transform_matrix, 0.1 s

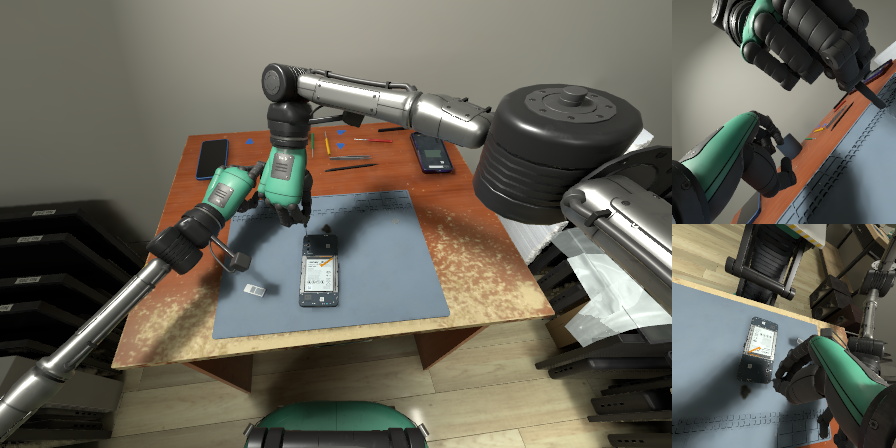R 480 62 846, 14 -13 -98, -94 31 -17, 0, tips 16 37 124, 21 50 122, 4 48 119, -9 33 67, -19 34 62. L 578 161 825, 73 -24 -63, -54 37 -76, 10, tips 17 -29 107, 18 -65 108, 7 -44 74, -10 -41 65, -21 -40 59. Base. Head 0 44. Camera 148 0 1257, 60 0 -80, 0 -100 0
right matrix: -0.325 -0.936 0.137 0.480 -0.942 0.309 -0.130 0.062 0.079 -0.171 -0.982 0.846; gripper: 0.000; thumb: 0.016 0.037 0.124; index: 0.021 0.050 0.122; middle: 0.004 0.048 0.119; ring: -0.009 0.033 0.067; little: -0.019 0.034 0.062
left matrix: -0.416 -0.535 0.735 0.578 -0.898 0.367 -0.242 0.161 -0.140 -0.761 -0.634 0.825; gripper: 0.010; thumb: 0.017 -0.029 0.107; index: 0.018 -0.065 0.108; middle: 0.007 -0.044 0.074; ring: -0.010 -0.041 0.065; little: -0.021 -0.040 0.059
base: 0.000 0.000 0.000
head: 0.003 0.766

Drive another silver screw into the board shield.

right matrix: -0.336 -0.932 0.135 0.480 -0.938 0.320 -0.131 0.062 0.079 -0.171 -0.982 0.846; thumb: 0.016 0.044 0.122; index: 0.020 0.047 0.121; middle: 0.005 0.046 0.118; ring: -0.009 0.032 0.068; little: -0.019 0.033 0.063
left matrix: -0.416 -0.537 0.734 0.578 -0.899 0.367 -0.241 0.161 -0.140 -0.760 -0.635 0.825
head: 0.004 0.766
